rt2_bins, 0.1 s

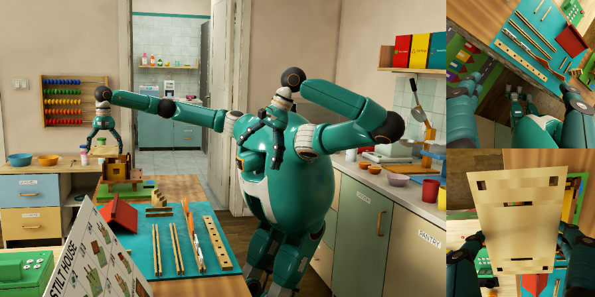R 593 -434 198, 1 -1 -100, -93 37 -1, 114, tips 0 -66 146, 12 65 147, -12 65 147. L 366 318 317, 30 -23 -92, 16 -94 29, 126, tips 0 75 145, 12 -73 147, -12 -73 147. Base. Camera 1092 1226 578, -54 -81 -21, -84 55 3

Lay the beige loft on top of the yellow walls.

0 122 130 127 128 128 128 55 128 128 128 128 128 128 128 128 128 128 128 128 128 128 128 0 128 128 128 128 128 128 128 128 128 128 128 128
